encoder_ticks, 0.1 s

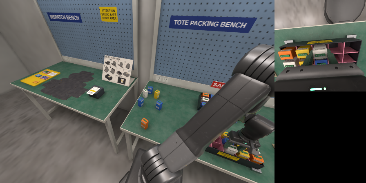R joints 44 43 92 0 45 -43, 357 -378 92, 0 0 -100, 1 100 0, 45. Torso joints 475. Base. Camera -89 30 727, 72 29 -63, 38 -93 0
2549,2533,3098,2048,2562,1556,45,475,0,0,2048

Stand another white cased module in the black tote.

2549,2546,3103,2048,2542,1557,34,475,0,0,2048
